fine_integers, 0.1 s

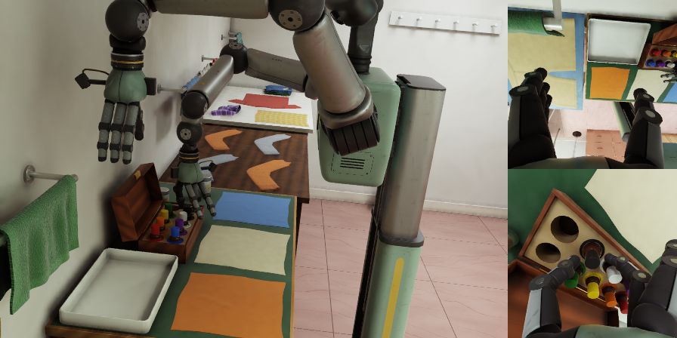R 494 -54 87, -1 4 -100, -72 69 3, 37, tips 0 -28 145, 23 102 130, 0 26 147, -23 102 129. L 522 425 423, 0 0 -100, 0 -100 0, 126, tips 0 76 145, 23 -74 147, 0 -74 147, -23 -74 147. Base. Camera 208 1389 733, 6 -94 -33, -99 -9 8
49420,-5442,8732,-12243,28869,618,3701,0,-2827,14520,2303,10167,12995,0,2644,14684,-2303,10236,12946,52153,42483,42318,31397,-2,-37,12610,0,7573,14486,2303,-7408,14653,0,-7408,14653,-2303,-7408,14653,0,0,0

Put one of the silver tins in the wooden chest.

49383,-5486,9255,-12242,28868,617,4658,0,-3427,14520,2303,10329,12819,0,3244,14684,-2303,10176,13007,52159,42469,42320,31406,2,-22,12610,0,7573,14486,2303,-7408,14653,0,-7408,14653,-2303,-7408,14653,-2,-2,2
